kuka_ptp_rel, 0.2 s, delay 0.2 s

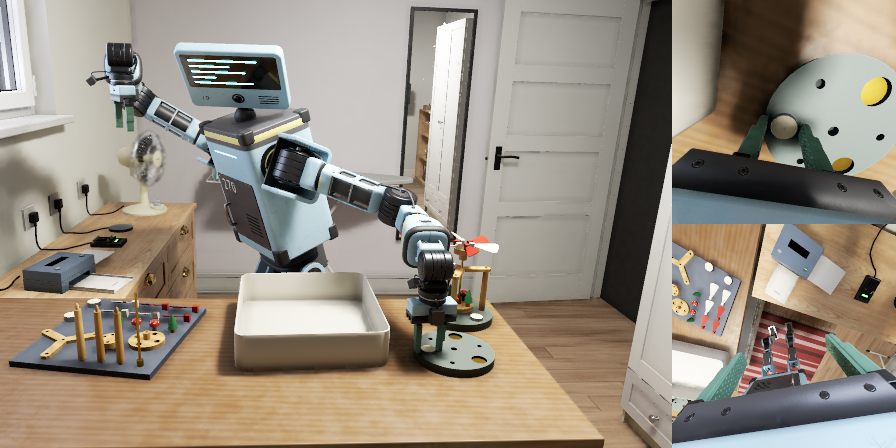R joints 138 28 -77 89 -61 115 -109, 412 -132 490, 0 0 -100, 0 -100 0, 110. L joints 128 132 -113 67 80 -79 5, -25 795 36, 0 0 -100, -91 42 0, 44. Torso joints 473. Base. Camera 864 1630 666, -56 -78 -27, -82 58 3

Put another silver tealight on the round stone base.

L: PTP_REL {A1 -3.60, A2 0.52, A3 4.85, A4 3.33, A5 1.03, A6 -3.07, A7 1.62}
